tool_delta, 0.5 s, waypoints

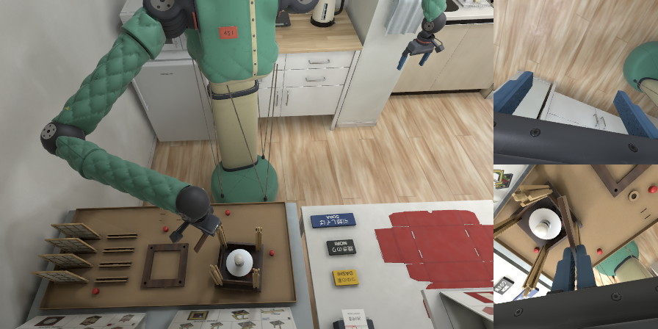R -158 828 323, 0 100 4, -88 -1 48, 5. L 779 830 1158, 0 100 0, -97 0 -24, 110. Base. Camera 1146, -3 82 57, 100 3 0

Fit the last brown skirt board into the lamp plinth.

R457355467500499458495 L500500500500500500500 B500500500
